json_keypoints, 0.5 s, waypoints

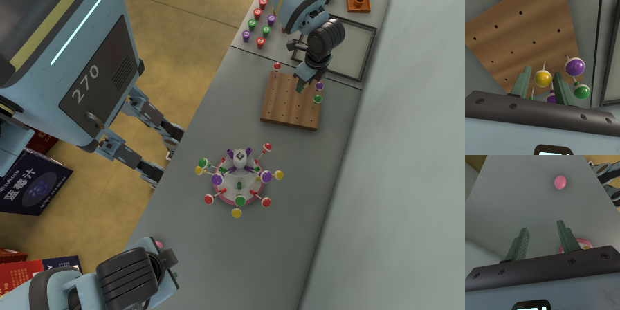R 409 -343 1008, -1 0 -100, -82 57 0, 50. L 567 313 884, 0 -1 -100, 45 89 -1, 40. Base. Camera 532 -232 1609, -13 29 -95, 93 37 -1
{"right": {"points": [409.9, -343.1, 1128.0, 438.1, -363.4, 1007.9, 380.1, -323.5, 1008.2]}, "left": {"points": [567.7, 313.2, 1004.3, 580.6, 339.3, 884.1, 553.9, 285.8, 884.5]}, "base": [0.0, 0.0, 0.000]}

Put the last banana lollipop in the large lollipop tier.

{"right": {"points": [410.0, -343.2, 1127.7, 438.1, -363.5, 1007.6, 380.1, -323.5, 1007.9]}, "left": {"points": [567.7, 313.0, 1005.6, 576.3, 330.6, 885.5, 558.1, 294.2, 885.8]}}
